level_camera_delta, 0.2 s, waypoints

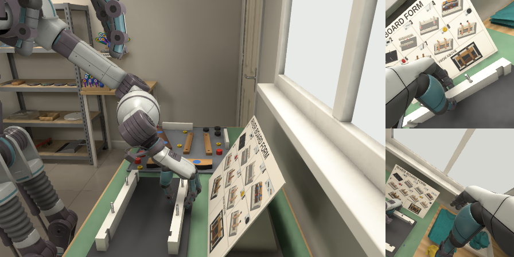R -181 29 422, 0 100 0, 100 0 -5, 119, tips 21 -14 152, 30 130 154, 6 130 155. L -41 499 691, 1 100 2, -100 1 7, 19, tips 21 -37 153, 33 -77 155, 9 -77 155. Base. Camera 561, 0 36 93, 100 1 0

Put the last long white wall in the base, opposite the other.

R500500500t500500500 L500501500500500500501t500500500i500500500m500500500 B500500500
